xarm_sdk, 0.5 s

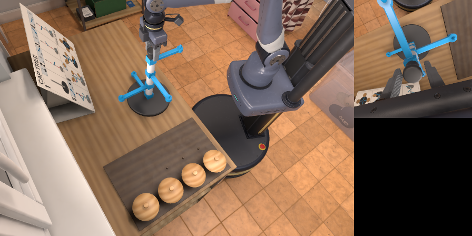R 567 2 303, -1 1 -100, -31 95 2, 46. Base. Camera 707 644 1005, -21 -45 -87, -97 20 13
arm.set_servo_cartesian([567.0, 1.5, 303.5, 179.1, -0.4, -162.2])
arm.set_gripper_position(359)
base.move(0.0, 0.0, 0.0)

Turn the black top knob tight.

arm.set_servo_cartesian([566.9, 1.4, 303.3, 179.2, 0.0, -96.7])
arm.set_gripper_position(363)
base.move(0.0, 0.1, 0.0)
